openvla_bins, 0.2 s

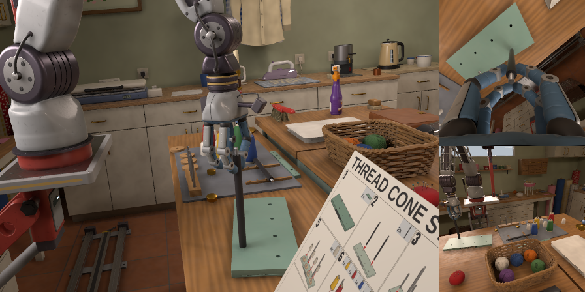R 20 36 818, 8 96 27, -57 27 -78, 9, tips 18 -13 146, 18 12 146, -18 6 143, -18 -4 143. Base. Camera 458, -8 -96 -27

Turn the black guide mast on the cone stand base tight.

133 127 131 135 212 152 0 128 128 128 128 129 129 128 129 128 128 127 129 128 128 128
